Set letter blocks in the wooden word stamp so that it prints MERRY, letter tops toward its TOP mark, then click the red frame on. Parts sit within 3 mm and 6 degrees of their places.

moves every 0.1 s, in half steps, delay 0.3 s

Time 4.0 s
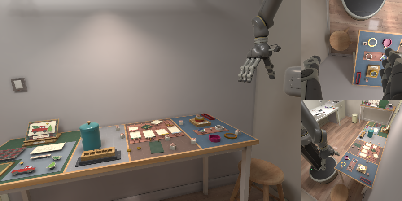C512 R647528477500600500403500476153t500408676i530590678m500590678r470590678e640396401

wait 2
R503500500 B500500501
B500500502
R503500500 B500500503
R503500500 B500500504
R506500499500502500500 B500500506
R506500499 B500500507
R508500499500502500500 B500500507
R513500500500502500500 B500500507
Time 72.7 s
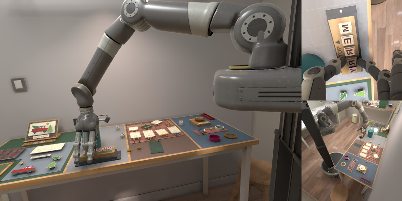C512 R424594430499600496500496400028t500474676i530607671m500524678r470595676e492456415

R502490501t500497500i500507495m500503500r500510495
R505472504r500519489
R523462519500502500500i500513490m500503500r500520488
R550468540500504500500i500511492r500518488
R571480558500510500500t500494500m500506500r500511492
R581490569500516500500i500505496r500507494
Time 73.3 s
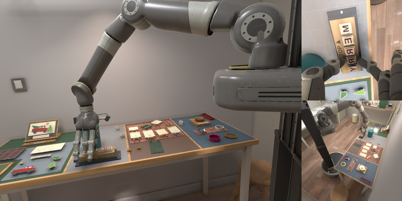C512 R425592431500600496500496400034t500470676i530608670m500527678r470604672e493453415

R584496568500518500500i500505496r500504496
R584500568500520500500t500498500i500506495
R582502570500522500500i500506494
R584502568500522500500
R584502568502522501500i500503497
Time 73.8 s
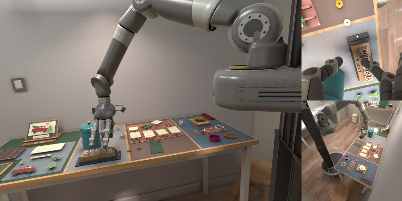C512 R444587446498600496488496401046t500465676i530619662m500533678r470623658e504442424

R582502570502522501500i500503497
R582502570500522500500i500503497
R582502570500520500500i500503497e542492531
R584502568502520501500i500503497
R584502568503522500500i500503497
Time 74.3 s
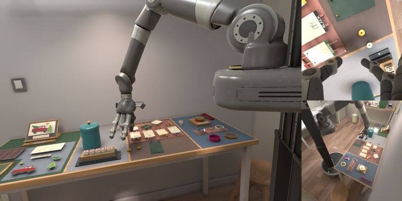C512 R467587465497600498468497405047t500464676i530621661m500534678r470624657e517438435

R584502568503522500500
R584502568502522501500i500503497
R584502568500522500500i500503497
R584502568500522500500
R584502568502520501500i500505496
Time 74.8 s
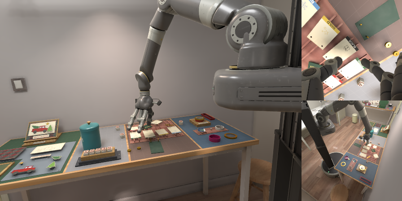C512 R490588485496600500449497414047t500464676i530618663m500534678r470624657e530436444

R584502568503520500500
R585502567503522500500i500506495
R585502567503522500500i500505496
R585502567500522500500i500504496
R583500566502522501500
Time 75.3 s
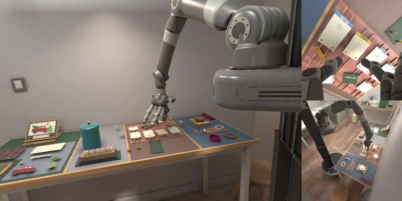C512 R516588506495600502431498428047t500464676i530620661m500534678r470624657e547439454

R585502564503522500500e539520519
R586502562503520500500e534524518
R587502564503520500500i500501499
R587502564503522500500
R589502562501522498500
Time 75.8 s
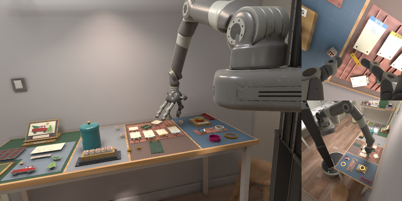C512 R538589522495600504418498443047t500464676i530624658m500534678r470624657e558444459

R588502559501522498500
R590502558503522500500
R594502556503520500500
R595502552503520500500
R594504549503522500500
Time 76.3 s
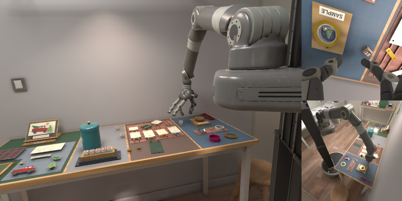C512 R565590542497600506407499463047t500464676i530625657m500534678r470624657e572455465

R593506547503520500500
R594512546503518500500
R585520541501516498500
R567530534501510498500
R544534523
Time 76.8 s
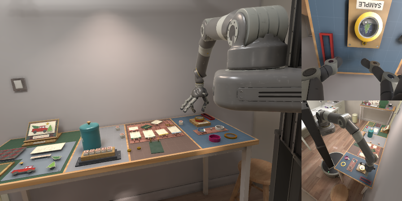C512 R592591556498600507402499482047t500464676i530625657m500534678r470624657e584470468

R522536511
R507526504
R502512501
hold
hold
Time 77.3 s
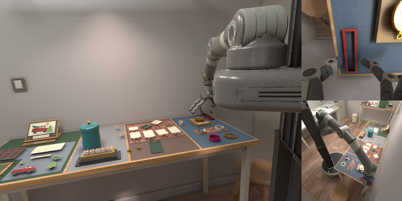C512 R605599562499600508401500489047t500464676i530625657m500534678r470624657e590487469

R500508500
R500514500502502501500
R501516498
R503512500t500505500m500495500
R500508500t500512500m500488500
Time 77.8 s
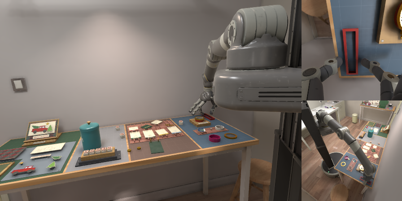C512 R605601562499600508401500488047t500464676i530625657m500534678r470624657e590490469

R500506500t500512500m500488500
Rt500513500m500487500
Rt500502499i500499501m500496498r500499501
Ri500495504m500494497r500496504
Ri500494505r500495505
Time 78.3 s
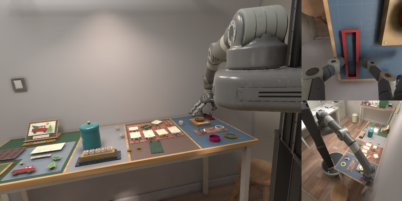C512 R606604562499600509401500489033t500471676i530625657m500527679r470624657e590493468

Ri500493505r500493506
Rt500503499i500494505r500494505
R500498500
R500484500i500496503r500497502
R497464497i500495504
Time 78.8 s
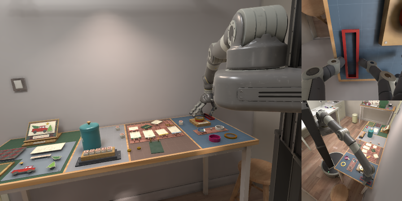C512 R606604562499600509401500489033t500471676i530619661m500527678r470620661e590493468

R483444486
R463434472i500497502r500497502
R442442458500498500500e457382493
R425460444500496500500
R418476436498490499500
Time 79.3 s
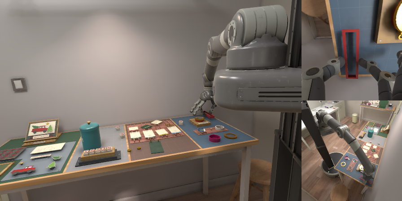C512 R603595560499600509401500489033t500471676i530612667m500526678r470614665e588475469

R415486433497482500500
R412492434497478500500
R412496434497476500500
R412498434498474499500
R414498435500474500500
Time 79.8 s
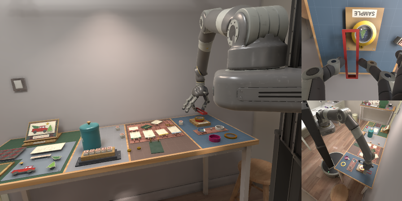C512 R581586544498600510402500479033t500471676i530610668m500526678r470612667e576450464

R414496435499474502500
R414496435497474500500
R414498435498474499500
R411498435499476502500
R411496435499476502500
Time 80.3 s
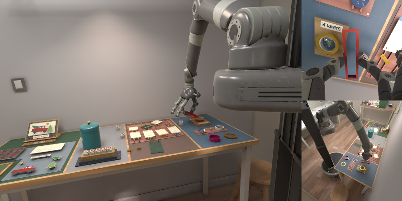C512 R559586528496600509409500458033t500471676i530610668m500526678r470612667e568440459

R414496435497474500500
R414496435498474499500
R414498435500474500500e446484474
R414496435499474502500
R414496435499476502500
